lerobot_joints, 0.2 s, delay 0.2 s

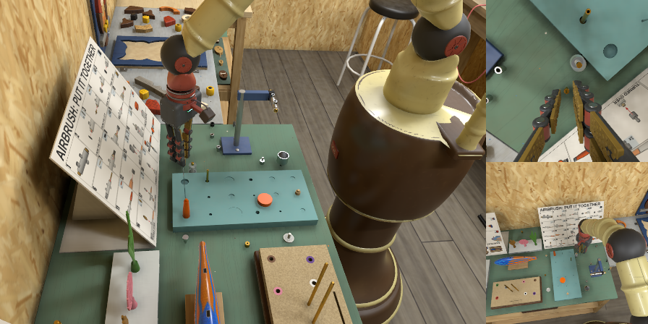R joints -10 31 30 79 0 40 50, 657 106 30, 0 0 -100, 65 76 0, 19. Torso joints 255. Base. Camera 634 854 713, -13 -72 -68, -99 9 10
{"j1.pos": -9.6, "j2.pos": 31.0, "j3.pos": 30.0, "j4.pos": 78.6, "j5.pos": -0.2, "j6.pos": 40.1, "j7.pos": 49.9, "grip.pos": 14, "t1.pos": 255.0, "forward.pos": 0.0, "left.pos": 0.0, "turn_left.pos": 0.0}

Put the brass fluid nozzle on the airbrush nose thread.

{"j1.pos": -9.6, "j2.pos": 31.0, "j3.pos": 30.0, "j4.pos": 78.6, "j5.pos": -0.2, "j6.pos": 40.1, "j7.pos": 49.9, "grip.pos": 0, "t1.pos": 255.0, "forward.pos": 0.0, "left.pos": 0.0, "turn_left.pos": 0.0}
